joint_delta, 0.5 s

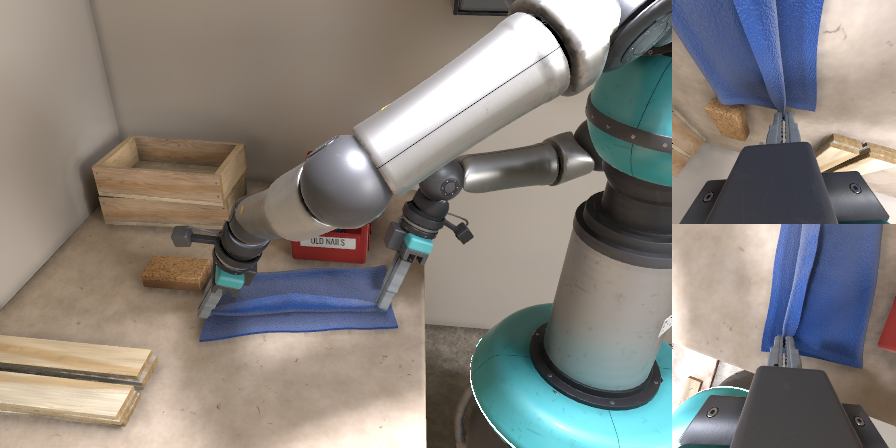R joints 21 -6 -68 75 21 -66 8, 272 204 32, 10 37 -92, 85 -51 -11, 3. L joints 28 58 -60 70 38 -37 -87, 435 452 36, 43 24 -87, -82 51 -27, 3. Torso joints 18. Camera -259 715 647, 67 -52 -54, -61 -79 0

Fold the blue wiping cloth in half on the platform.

R496498497503494498505530 L481522502519497512513530
